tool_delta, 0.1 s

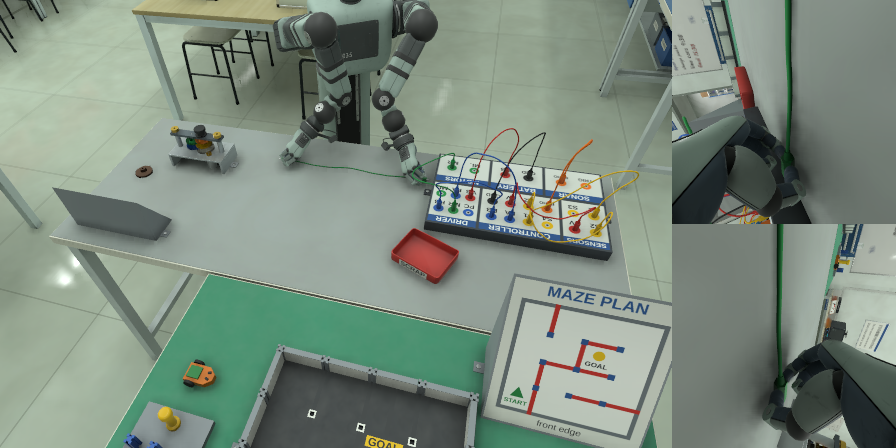R -216 923 1163, -67 72 18, -28 -1 -96, 4, tips 14 27 90, 15 50 92, 5 37 62, -8 34 56. L 214 923 1038, 67 71 -19, 27 0 96, 4, tips 14 -26 90, 15 -50 92, 6 -36 62, -8 -34 56. Base. Camera 925, -4 73 69, 100 5 0

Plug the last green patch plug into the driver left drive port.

R502499502500500499496t502513493i503487492m500500497r500500498 L502501502500500501496t502486492i503514491m500500497r500500498 B500500500
